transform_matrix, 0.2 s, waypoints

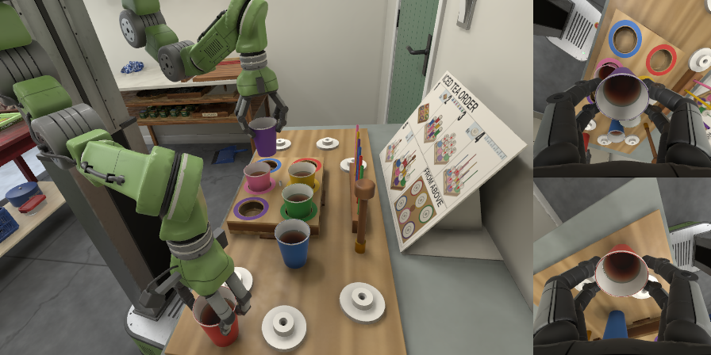R 487 -332 88, 0 0 -100, -97 25 0, 54, tips 19 -35 147, 18 35 146, -18 32 146, -18 -33 146. L 424 77 218, 0 1 -100, 82 58 1, 53, tips 19 34 147, 18 -34 147, -18 -32 147, -18 33 146. Base. Camera 718 -547 524, -37 75 -55, 92 36 -12
right matrix: -0.253 -0.967 0.001 0.487 -0.967 0.253 0.002 -0.332 -0.002 -0.001 -1.000 0.088; gripper: 0.054; thumb: 0.019 -0.035 0.147; index: 0.018 0.035 0.146; middle: -0.018 0.032 0.146; ring: -0.018 -0.033 0.146
left matrix: -0.576 0.817 0.003 0.424 0.817 0.576 0.010 0.077 0.007 0.008 -1.000 0.218; gripper: 0.053; thumb: 0.019 0.034 0.147; index: 0.018 -0.034 0.147; middle: -0.018 -0.032 0.147; ring: -0.018 0.033 0.146
base: 0.000 0.000 0.000

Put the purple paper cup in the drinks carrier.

right matrix: -0.253 -0.967 0.002 0.487 -0.967 0.253 0.001 -0.332 -0.002 -0.001 -1.000 0.088; gripper: 0.040; thumb: 0.019 -0.025 0.145; index: 0.018 0.020 0.144; middle: -0.018 0.018 0.144; ring: -0.018 -0.018 0.143
left matrix: -0.576 0.817 0.002 0.423 0.817 0.576 -0.001 0.022 -0.002 0.001 -1.000 0.217; gripper: 0.038; thumb: 0.019 0.025 0.145; index: 0.018 -0.019 0.144; middle: -0.018 -0.018 0.144; ring: -0.018 0.018 0.143
